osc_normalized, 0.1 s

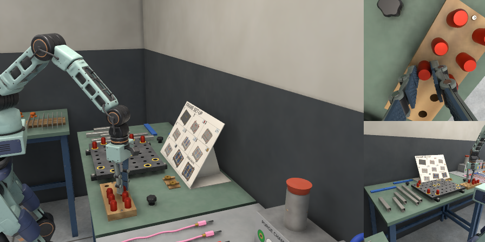R 433 -387 859, 0 0 -100, -74 -68 0, 23. Base. Camera 215 -1489 1454, 37 88 -29, 92 -39 -1

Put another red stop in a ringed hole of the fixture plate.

[0.000, 0.001, 0.062, 0.000, 0.000, 0.000, 1.00, 0.000, 0.000, 0.000]
